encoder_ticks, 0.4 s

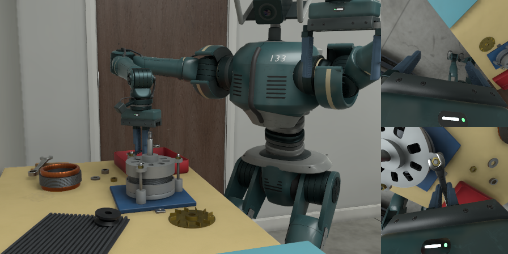R joints 103 65 -108 127 -89 82 45, 358 -249 110, 0 0 -100, 28 -96 0, 13. L joints 141 52 -122 83 -62 104 -154, 455 352 356, 0 0 -100, 0 -100 0, 110. Torso joints 355. Base. Camera 1206 612 381, -77 -61 -17, -62 78 1
3224,2784,822,3492,1036,2979,2560,13,3653,2638,658,2992,1342,3230,295,110,355,0,0,2048

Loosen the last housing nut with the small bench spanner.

3219,2807,831,3471,1032,2985,2325,0,3652,2637,658,2991,1342,3230,294,110,355,0,0,2048
